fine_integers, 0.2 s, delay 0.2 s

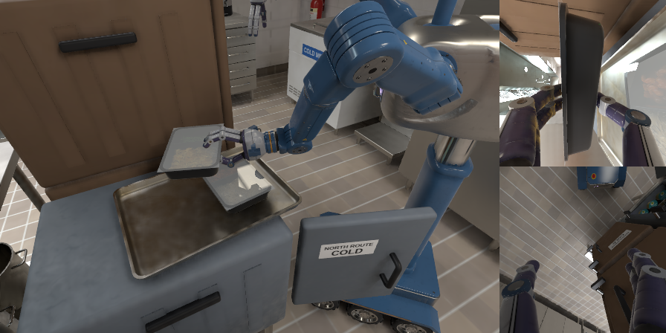R 669 -225 1211, 2 0 -100, 0 100 0, 126, tips 0 -75 146, 12 74 147, -12 74 147. L 593 412 1038, 93 35 -14, -12 -7 -99, 34, tips 0 21 145, 12 -30 146, -12 -30 146. Camera 273 940 1466, 29 -72 -63, -94 -34 -4
66903,-22464,121109,8,31230,-36,12610,0,-7488,14559,1151,7362,14674,-1151,7362,14674,59309,41187,103759,-14896,10028,-8993,3413,0,2147,14458,1152,-2976,14637,-1151,-2977,14637

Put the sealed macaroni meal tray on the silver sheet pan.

66804,-22518,121078,8,31262,-21,12610,0,-7487,14559,1151,7360,14675,-1152,7360,14675,63104,48437,102710,-17242,8152,-6664,1971,0,-651,13161,1152,-532,13846,-1151,-633,13837
